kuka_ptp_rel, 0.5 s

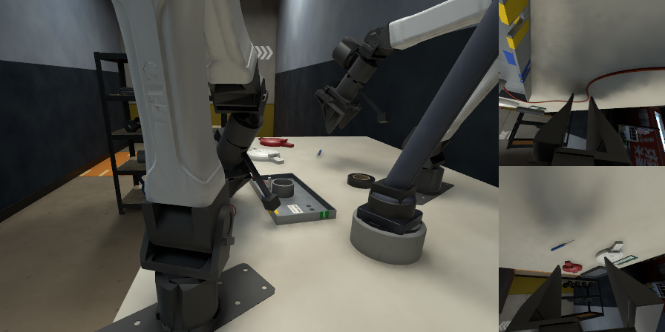R joints 0 -26 130 41 87 -10, 320 -301 116, 58 4 -82, -16 98 -6, 75. L joints 50 -7 142 15 118 39, 290 114 13, 64 -3 -77, 6 100 0, 28. Camera -164 385 241, 77 -57 -30, -60 -80 0

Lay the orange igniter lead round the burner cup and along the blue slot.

L: PTP_REL {A1 0.04, A2 0.16, A3 0.45, A4 -1.98, A5 -0.01, A6 -0.46}
L: GRIP(1.7)
